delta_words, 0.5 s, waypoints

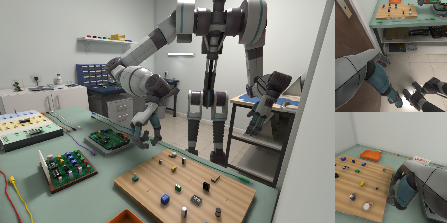R -58 317 549, 22 94 -26, -71 -2 -70, 4, tips 24 41 134, 27 76 135, 9 54 93. L 448 326 837, -22 88 42, 33 -34 88, 119, tips 21 14 152, 30 -130 154, 6 -130 154. Base. Camera 376, 1 31 95, 100 -2 0

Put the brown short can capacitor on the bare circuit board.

R right 27 down 13 near 26 ccw 1 close 1t500500500i501500500m499500501 L away 1 tipaway 0t500500500i500500500m500500500 B500500500
